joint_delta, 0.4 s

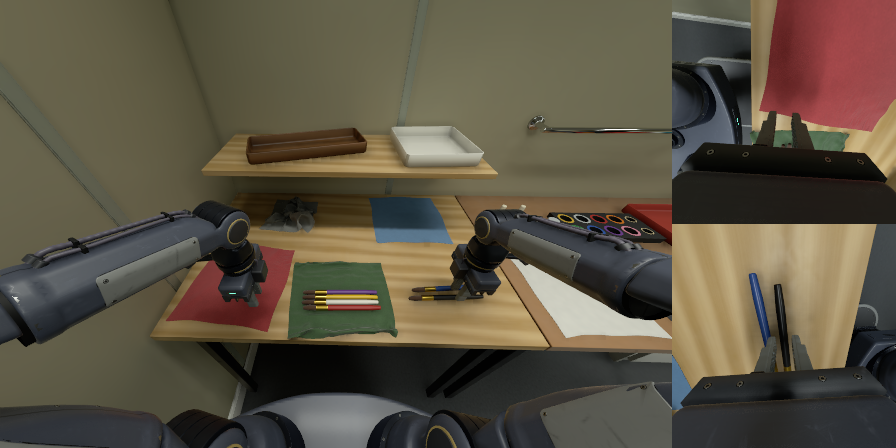R joints 6 4 -3 111 -22 64 -89, 364 -314 38, 0 0 -100, -100 -1 0, 22. L joints -13 0 6 116 -20 72 -64, 327 187 80, 0 0 -100, 100 0 0, 21. Torso joints 310. Base. Head 0 42. Camera 55 0 550, 74 0 -67, 0 -100 0

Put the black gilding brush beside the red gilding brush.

R502503498503498492498500 B500500500 E500500
